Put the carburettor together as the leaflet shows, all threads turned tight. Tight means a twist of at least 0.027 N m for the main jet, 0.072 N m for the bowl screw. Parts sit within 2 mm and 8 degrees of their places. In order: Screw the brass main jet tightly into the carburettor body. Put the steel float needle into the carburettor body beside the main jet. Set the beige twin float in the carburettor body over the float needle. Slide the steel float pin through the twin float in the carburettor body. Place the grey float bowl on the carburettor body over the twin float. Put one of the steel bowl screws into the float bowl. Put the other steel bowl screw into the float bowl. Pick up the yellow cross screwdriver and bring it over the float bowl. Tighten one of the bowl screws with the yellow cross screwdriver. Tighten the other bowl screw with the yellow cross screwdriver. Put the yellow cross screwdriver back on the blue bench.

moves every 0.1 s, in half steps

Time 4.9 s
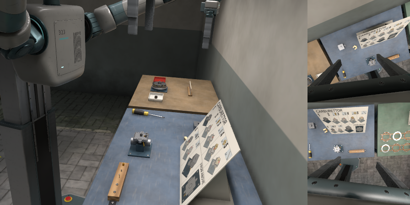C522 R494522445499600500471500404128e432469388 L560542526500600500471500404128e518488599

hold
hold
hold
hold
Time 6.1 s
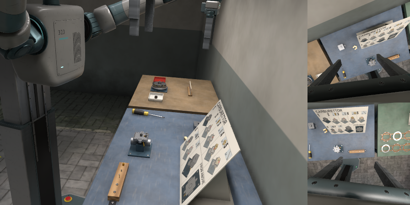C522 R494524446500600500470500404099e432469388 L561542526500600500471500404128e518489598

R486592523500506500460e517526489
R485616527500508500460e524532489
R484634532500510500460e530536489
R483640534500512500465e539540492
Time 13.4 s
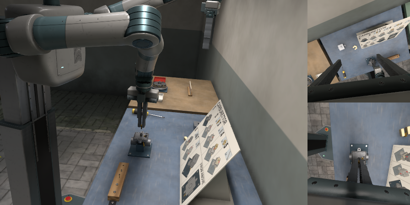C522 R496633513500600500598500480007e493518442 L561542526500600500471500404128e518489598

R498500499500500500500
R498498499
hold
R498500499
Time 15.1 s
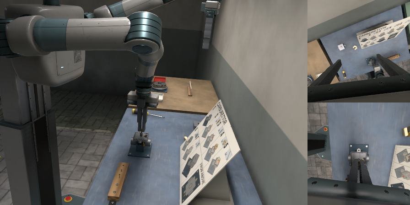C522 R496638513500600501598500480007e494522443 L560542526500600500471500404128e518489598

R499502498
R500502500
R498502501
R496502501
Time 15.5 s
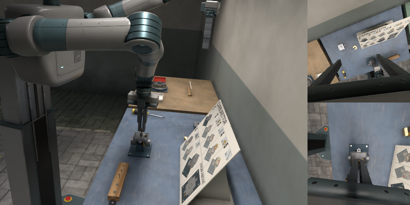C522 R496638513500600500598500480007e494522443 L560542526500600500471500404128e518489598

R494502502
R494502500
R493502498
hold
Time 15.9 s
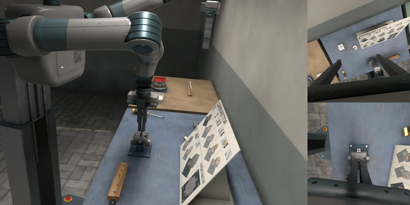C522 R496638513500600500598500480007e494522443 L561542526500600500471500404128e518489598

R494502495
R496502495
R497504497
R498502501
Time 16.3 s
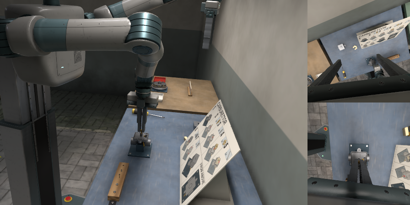C522 R496639513500600500598500480007e494522443 L560542526500600500471500404128e518489598

hold
hold
hold
R498502499
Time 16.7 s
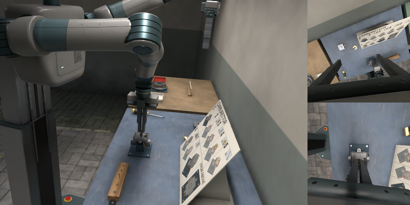C522 R496639513500600500598500480007e494523443 L560542526500600500471500404128e518489598

R498504499
R498506499
R498506499500508500500
R498504501500546500500
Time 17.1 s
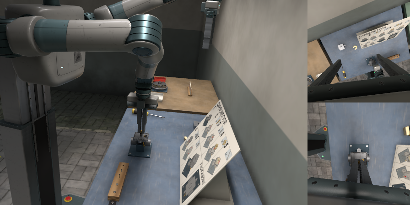C522 R496640513500600500597500477007e494524443 L561542526500600500471500404128e518489598

R498502501500590500500e501510496
R498502501500624500500
R498502501500640500500
R498502501500648500500e500514494
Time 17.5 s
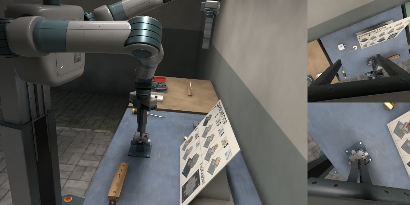C522 R496640513500600500564500423007e494525443 L560542526500600500471500404128e518488598

R498502501502650499500
R498502501502650499500
R500502500502650499500
R500502500502650499500e499524490
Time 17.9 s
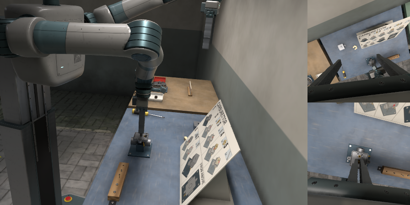C522 R496640513500600500487500401007e494527441 L560542526500600500471500404128e518489598

R500502500502650499500
R500502500500650500500
R500502500500650500500e499520490
R499502498500650500500
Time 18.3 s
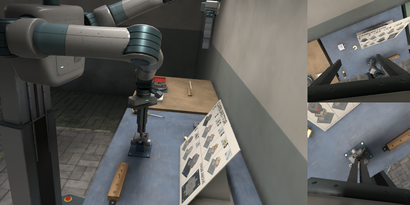C522 R496640513499600500425499434007e494530440 L560542526500600500471500404128e518489598

R499502498501650498500
R499502498499650498500
R499502498499652498500
R499502498500652500500e497524484
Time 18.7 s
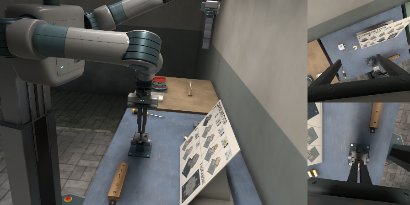C522 R496640513499600500402500521007e494533438 L560542526500600500471500404128e518489598

R499502498502650499500
R499502498500650500500
R498502499499650498500
R498502499499650498500e497528488
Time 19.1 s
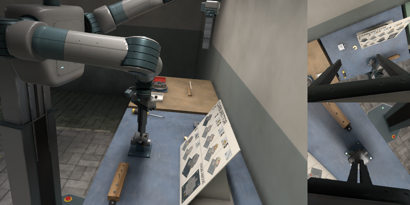C522 R496640513500600500449500586007e493537436 L560542526500600500471500404128e518489598

R498502499500650500500
R498502499500650500500
R498502499500650500500e495534489
R498502499500650500500
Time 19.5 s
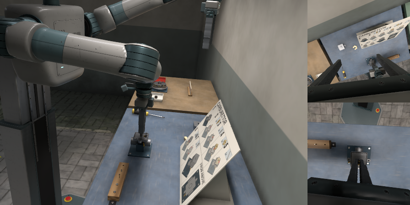C522 R496640513500600500528500596007e493542434 L560542526500600500471500404128e518489598

R498502499500650500500
R496502499500650500500e494532485
R496502499500644500500
R496502499500606500500
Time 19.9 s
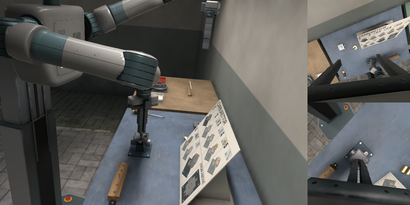C522 R496640513499600500589500546007e492546432 L561542526500600500471500404128e518489598

R498502499500560500510
hold
hold
hold
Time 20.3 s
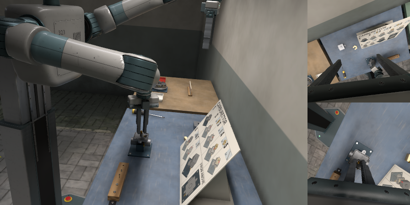C522 R496641513499600500595501530017e491549432 L561542526500600500471500404128e518489598

R496498499499494498500
R496494499499456498500
R498492501500414500500
R498492501500380500500e506468505
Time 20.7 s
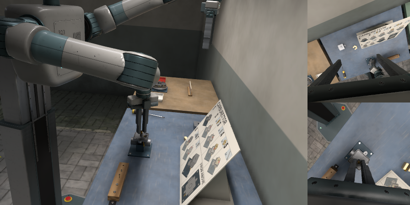C522 R496640513500600500583500555017e492547432 L560542526500600500471500404128e518489598

R498496501500364500500e505468511
R498498499500358500500
R498498499500356500500
R498498499500354500500e504472507
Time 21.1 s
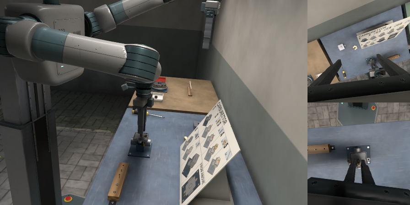C522 R496640513500600500530500595017e493542434 L561542526500600500471500404128e518488599

R498498499500354500500
R498498499500354500500
R498498499500356500500e503476510
R498498499500356500500
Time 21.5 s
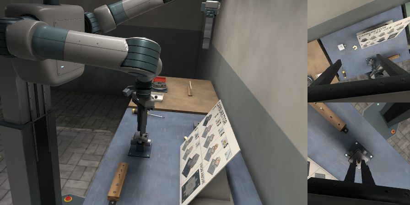C522 R496640513500600500443500582017e493538436 L561542526500600500471500404128e518488599

R498498499500356500500
R498500499500354500500
R498498499500354500500e502478508 Le501504496
R498498499500354500500
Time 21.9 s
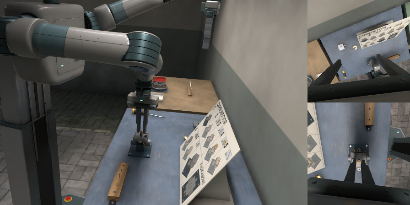C522 R496640513500600500403500526017e494534437 L560542526500600500471500404128e518488599

R498498499500354500500
R498498499500356500500
R498498499500356500500e501478512
R498498499500356500500
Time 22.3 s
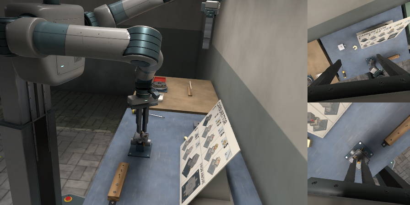C522 R496640513500600500420500440017e494531439 L560542526500600500471500404128e518488599

R498498499500354500500
R498498499500354500500
R498498499500354500500
R498500499498354501500e501490512
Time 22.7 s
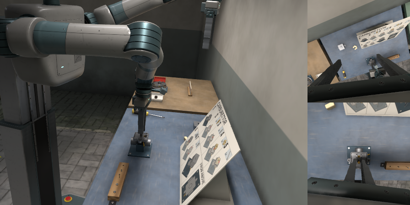C522 R496640513500600501478501402017e494528440 L561542526500600500471500404128e518488598

R498502499498354501500
R498502499500356500500e501488510
R498500499500362500500
R498498499500400500500
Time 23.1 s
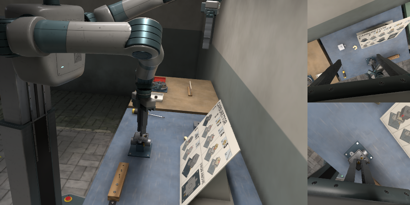C522 R496641513500600500561500421017e494526442 L561542526500600500471500404128e518488598

R498498499500442500483
hold
R498498499
hold
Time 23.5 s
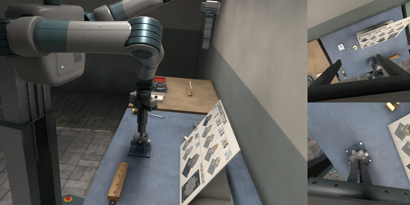C522 R496641513499600500574500432007e494525443 L560542526500600500471500404128e518488598

hold
hold
R498498499499546498500
R498498499499590498500e500508492
R498498499500624500500
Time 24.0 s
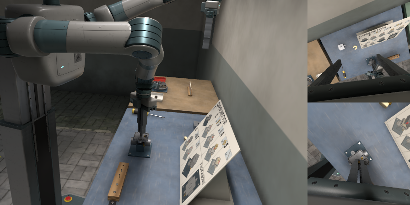C522 R496641513500600500559500419007e494526442 L560542526500600500471500404128e518488598

R498498499500638500500e500514492
R498498499500642500500
R496498499502644499500
R496498499502646499500e499518488
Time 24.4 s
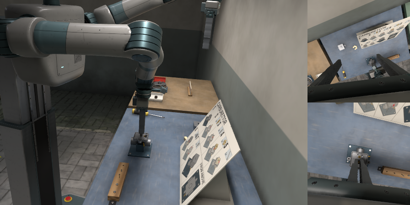C522 R496641513500600500496500400007e494528441 L561542526500600500471500404128e518488598

R496498499502646499500
R496498499500646500500
R496498501500644500500
R496498501500644500500e499520488
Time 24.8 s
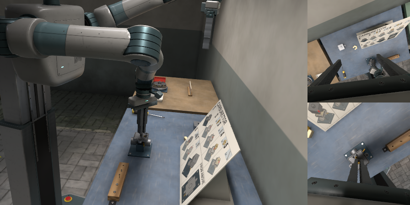C522 R496641513500600500419500441007e494531439 L561542526500600500471500404128e518488598

R498498501502646499500
R498498501502646499500
R498498501502646499500e499520488
R498498501502646499500
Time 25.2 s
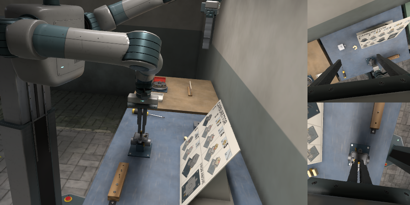C522 R496641513500600500400500508007e494534437 L560542526500600500471500404128e518488599

R498498501502644499500
R498498501499644498500
R498498501499644498500
R500498500500646500500e496526487
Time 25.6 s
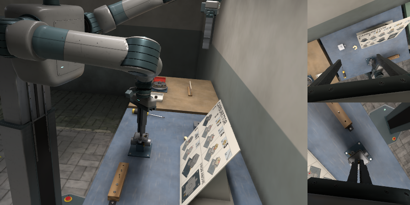C522 R496641513500600500444500583007e493538436 L560542526500600500471500404128e518488599

R500498500502646499500
R500498500502646499500
R500498500499646498500
R500498500499646498500e495530489
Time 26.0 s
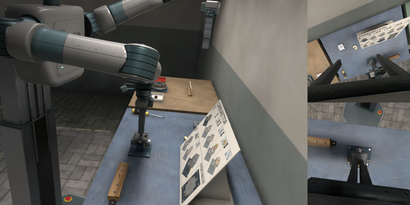C522 R496641513499600500512500599007e493543434 L560542526500600500471500404128e518488598

R500498500499646498500
R499498498499646498500e494526487
R499498498500638500500
R499498498500600500500
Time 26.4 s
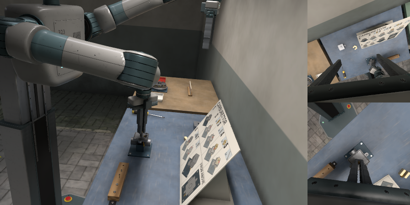C522 R496641513499600500585500552007e492547432 L560542526500600500471500404128e518488598

R499498498500556500510
hold
R498500499500508500500
hold
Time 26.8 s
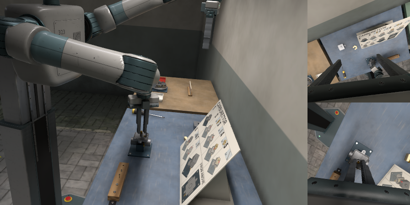C522 R496641513499600500595501530017e491549432 L561542526500600500471500404128e518488598

R496498499499494498500
R496496499499456498500
R498494499500412500500e504476507
R498494499500378500500
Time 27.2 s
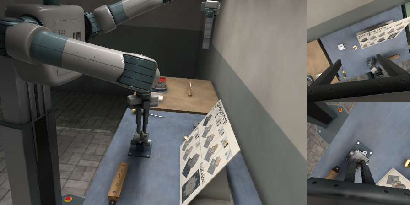C522 R496641513500600500588500548017e492548432 L560542526500600500471500404128e518488599

R498496499500362500500
R498498499500358500500e506470505
R498498499500356500500
R498496499500356500500
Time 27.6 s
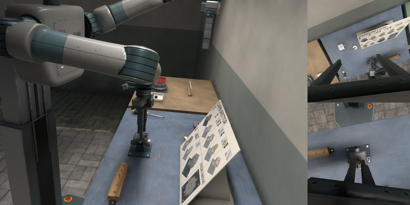C522 R496640513500600500530500595017e493543434 L560542526500600500471500404128e518489598

R498496499500354500500e504468507
R498498499500354500500
R498498499500354500500
R498498499500356500500e502474508
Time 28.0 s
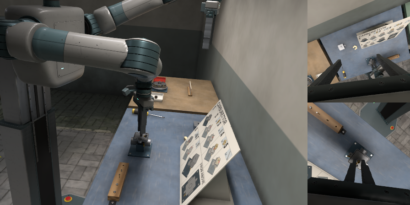C522 R496640513500600500452500588017e493538436 L560542526500600500471500404128e517489598

R498498499500356500500
R498498499500356500500
R498500499500354500500
R498498499500354500500e503480510
